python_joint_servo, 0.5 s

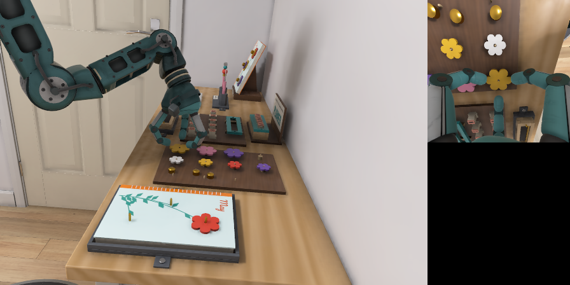R joints -30 11 102 -38 -97 -118, 438 133 31, 0 0 -100, -74 67 0, 48, tips 0 -32 136, 28 16 137, -28 16 137. Torso joints 684. Camera 407 -625 371, 14 91 -40, 99 -12 9
arm.servo_j([-0.532, 0.194, 1.783, -0.666, -1.699, -2.054])
arm.gripper.move(0.048)
arm.move_thumb(0.000, -0.032, 0.136)
arm.move_index(0.028, 0.016, 0.137)
arm.move_middle(-0.028, 0.016, 0.137)
torso.move(0.684)

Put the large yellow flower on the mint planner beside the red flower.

arm.servo_j([-0.530, 0.184, 1.742, -0.662, -1.656, -2.021])
arm.gripper.move(0.047)
arm.move_thumb(0.000, -0.031, 0.136)
arm.move_index(0.027, 0.016, 0.137)
arm.move_middle(-0.027, 0.016, 0.137)
